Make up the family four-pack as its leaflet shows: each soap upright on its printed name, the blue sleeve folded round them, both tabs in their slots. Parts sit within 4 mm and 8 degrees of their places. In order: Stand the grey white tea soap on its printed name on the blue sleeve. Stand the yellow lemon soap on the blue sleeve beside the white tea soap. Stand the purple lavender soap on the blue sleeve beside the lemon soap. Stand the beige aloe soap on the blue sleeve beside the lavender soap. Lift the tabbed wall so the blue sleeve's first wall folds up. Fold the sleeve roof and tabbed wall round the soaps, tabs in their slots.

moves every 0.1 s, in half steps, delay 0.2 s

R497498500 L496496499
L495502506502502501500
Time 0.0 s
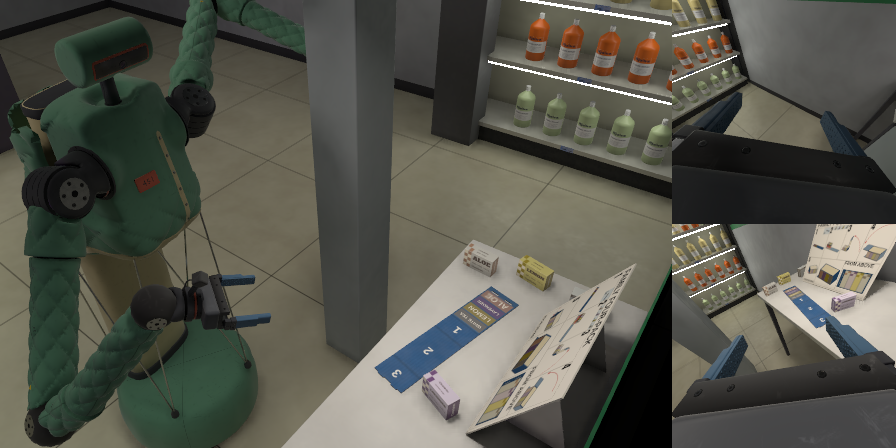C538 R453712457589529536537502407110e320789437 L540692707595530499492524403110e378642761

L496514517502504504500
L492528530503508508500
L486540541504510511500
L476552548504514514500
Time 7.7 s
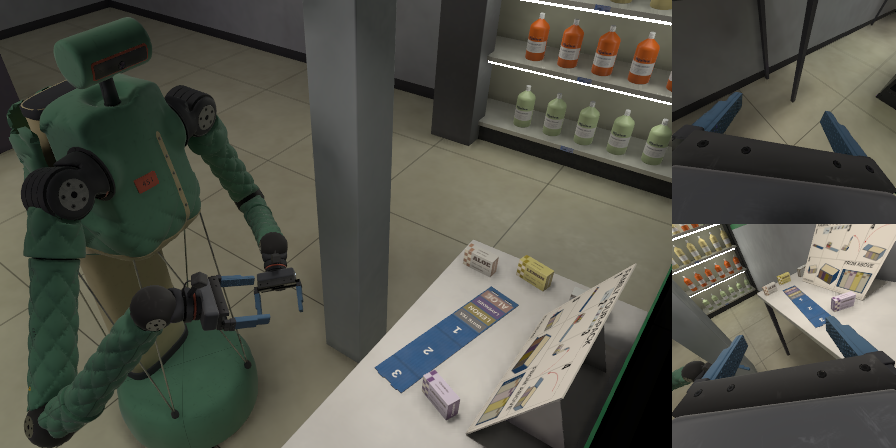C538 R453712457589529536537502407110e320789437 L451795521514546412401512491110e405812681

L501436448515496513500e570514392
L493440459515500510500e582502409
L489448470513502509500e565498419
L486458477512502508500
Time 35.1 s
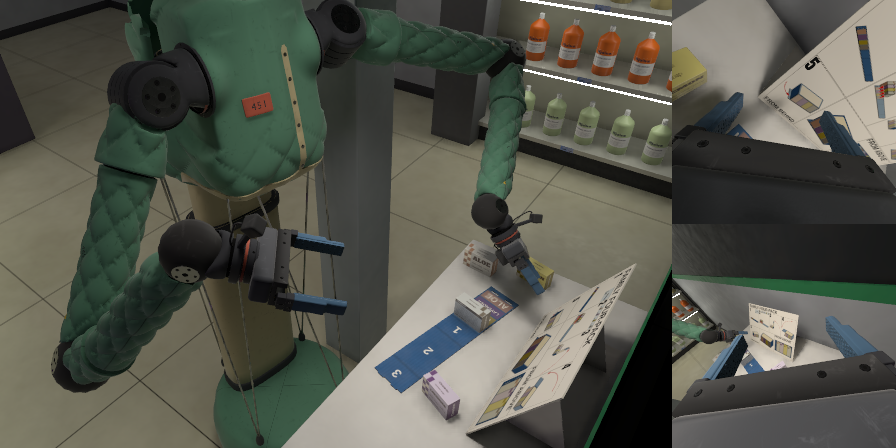C538 R498640396596529503502502400110e366718424 L616745496554570453479457412107e613656634

L506506532513466506500
L505506534514464505500
L504506532516466506500
L505508534516466506500
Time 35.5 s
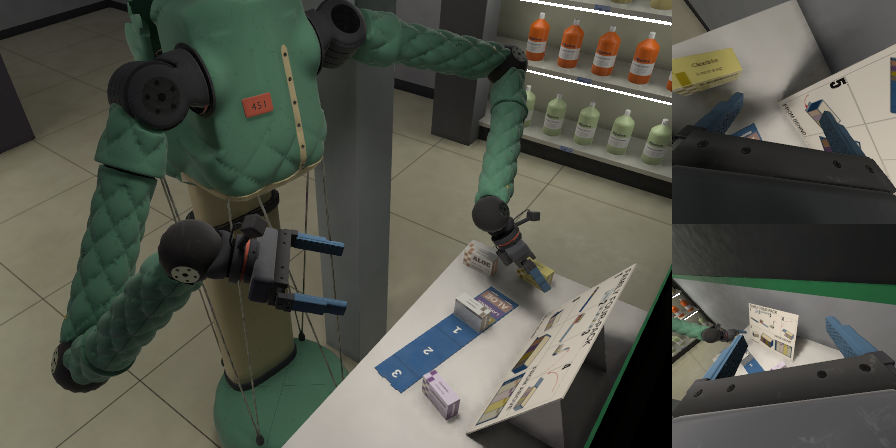C538 R498640396596529503502502400110e366718424 L619747503560577477508466406107e614659630

L505508536517466504500
L504506535519466503500
L502504534519468503500
L501506535519468503500e505516464
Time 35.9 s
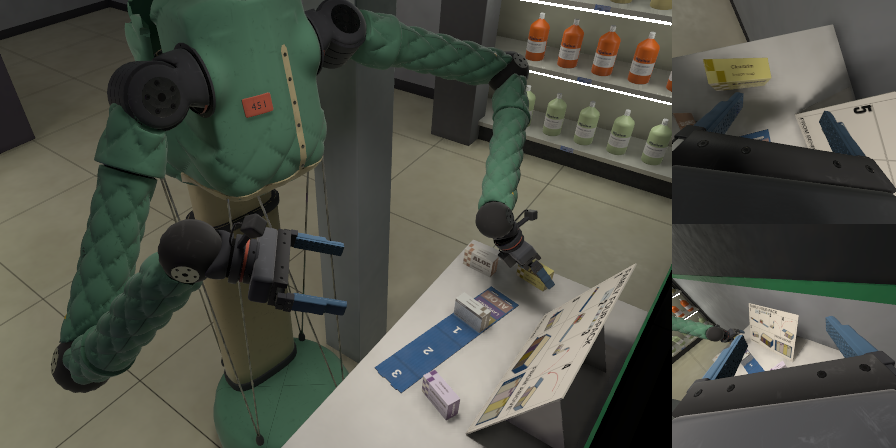C538 R498640396596529503502502400110e366718424 L620750510559580502532479408107e614662625

L501506535520470501500
L501504533518474500500
L498504530516478500500
L495504527516482500500
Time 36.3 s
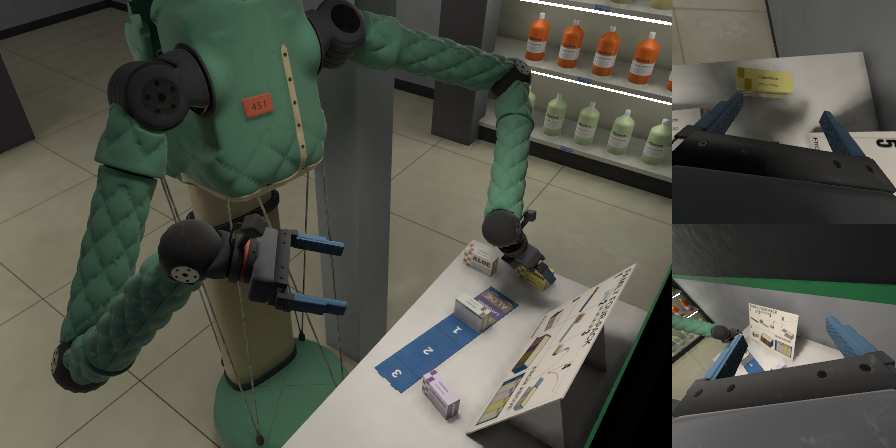C538 R498640396596529503502502400110e366718424 L621751517555579525552491415107e614665620

L497504524513484501500
L497502519510488501500
L498500511506492500500
hold
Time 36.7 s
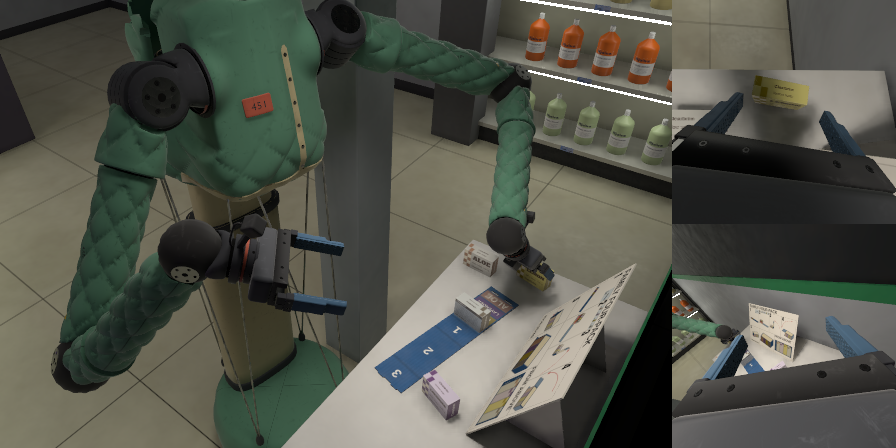C538 R498640396596529503502502400110e366718424 L621753522551577539561499421107e614667618

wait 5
L499498502
hold
hold
hold
Le506494487
Le513480479
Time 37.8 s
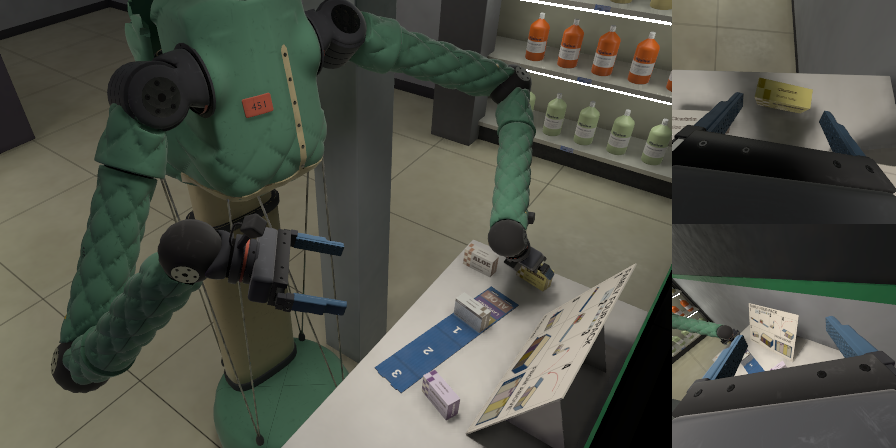C538 R498640396596529503502502400110e366718424 L621753523551576540562500422107e614667617

Le517472475
Le518470473
Le518470473
Le518466473
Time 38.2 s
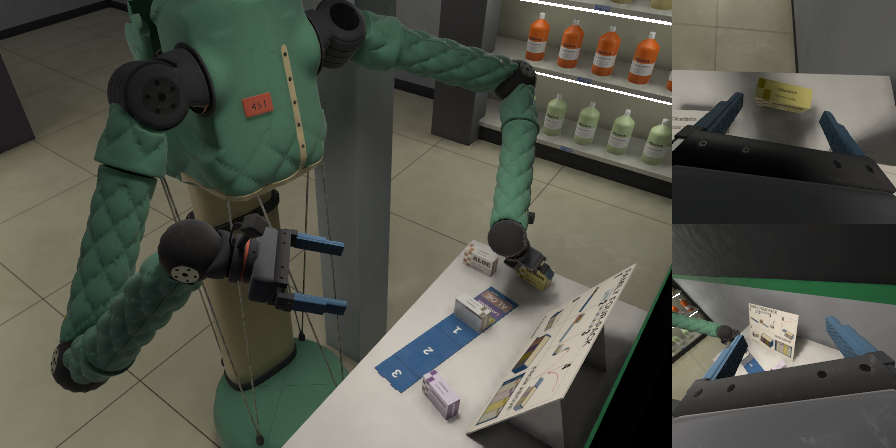C538 R498640396596529503502502400110e366718424 L621753523551576540562500422107e616663615

Le515470473
Le515470471
Le515470471
Le515468468
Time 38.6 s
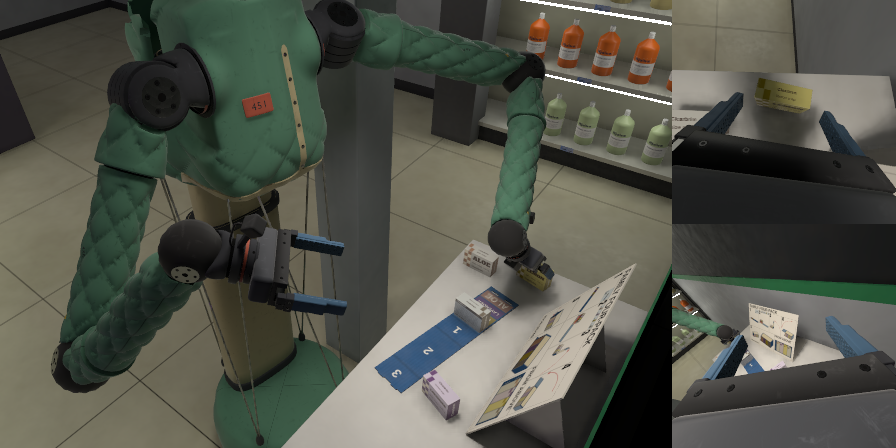C538 R498640396596529503502502400110e366718424 L621753523551576540562500422107e620656612

Le513470466
Le513468466
Le513466464
Le513464464
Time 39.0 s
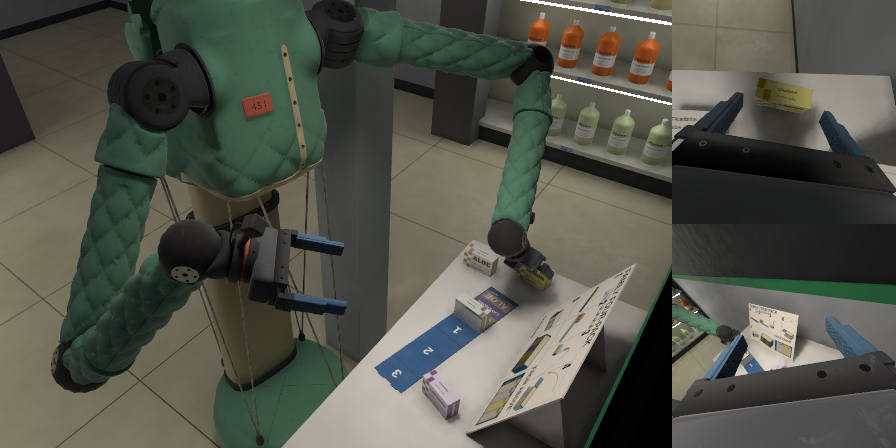C538 R498640396596529503502502400110e366718424 L621753523551576540562500422107e623647606

Le512466462
Le512464462
Le510466461
hold
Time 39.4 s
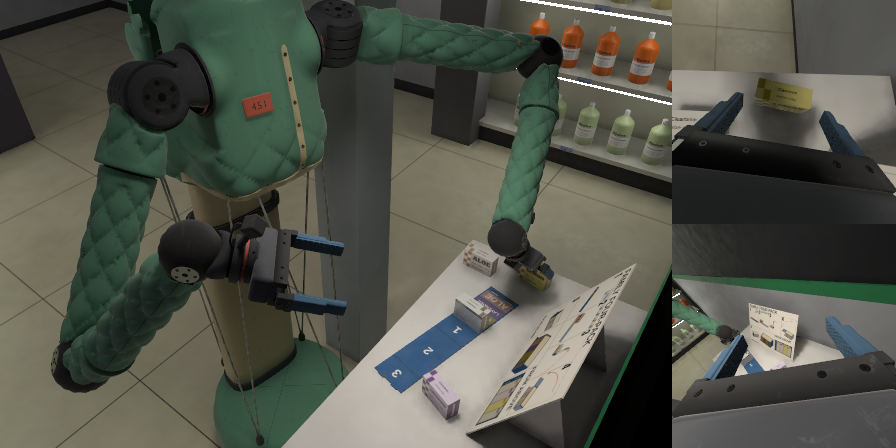C538 R498640396596529503502502400110e366718424 L621753523551576540562500422107e625641601

L499496502
hold
hold
L499500502
L506514505
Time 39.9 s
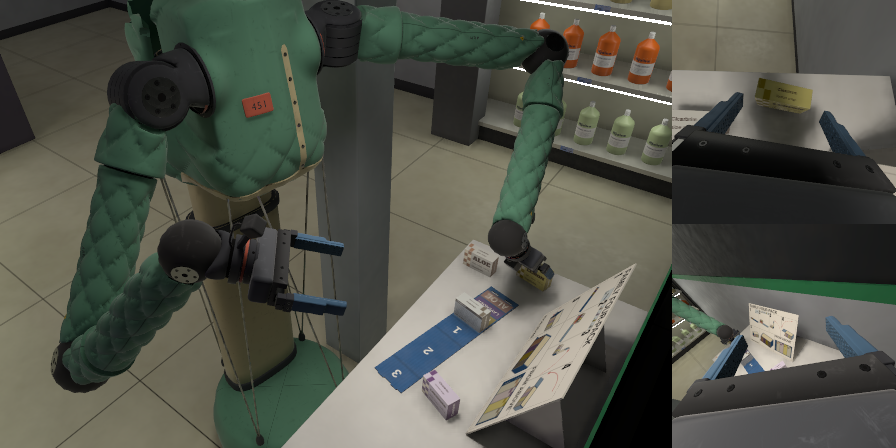C538 R498640396596529503502502400110e366718424 L621753523551576540562500422107e626636598

L514528512
L517538517
L518542519
L517538517
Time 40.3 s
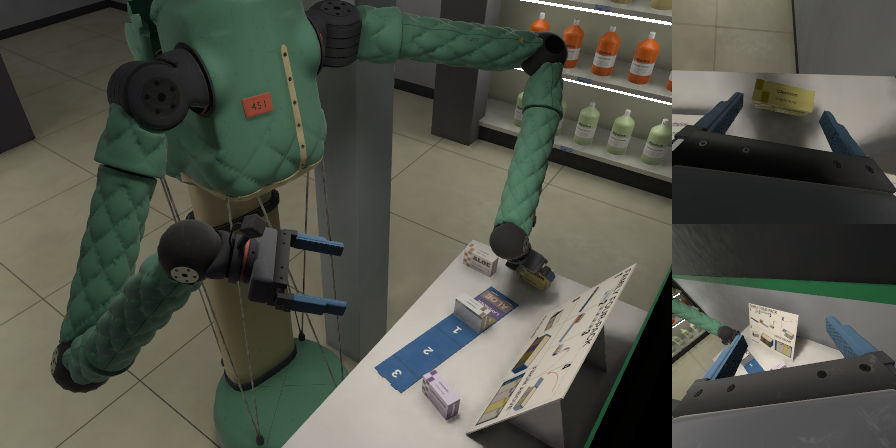C538 R498640396596529503502502400110e366718424 L623758525550576540562500422107e626639598

L514532515
L508524512
L506518508e501506487
L505508504
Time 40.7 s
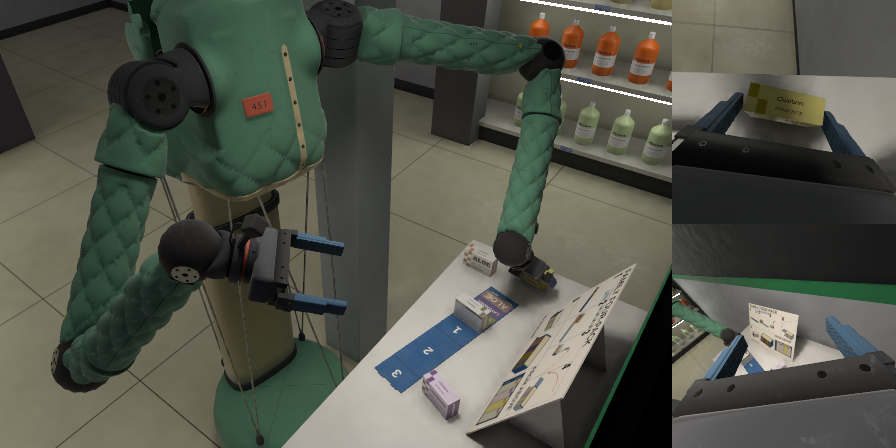C538 R498640396596529503502502400110e366718424 L627766528550576540562500422107e625642598

hold
L497496500
L497496500499500502469
hold
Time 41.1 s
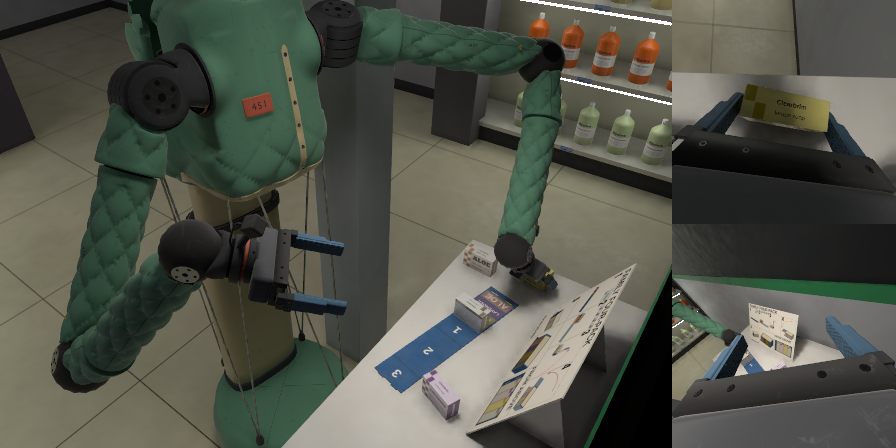C538 R498640396596529503502502400110e366718424 L628768528551576540562500422107e625642598

L499496502500500500500
hold
hold
hold
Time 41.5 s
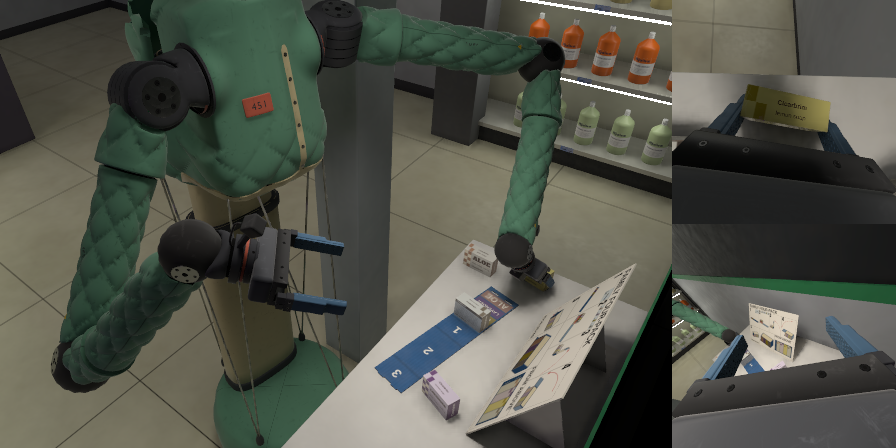C538 R498640396596529503502502400110e366718424 L628768528550577540562500422089e625642598

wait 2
L493476496
L485452493500498500500
L479434490500492500500
L475432489500482500500
L477448490501472498500e504490477
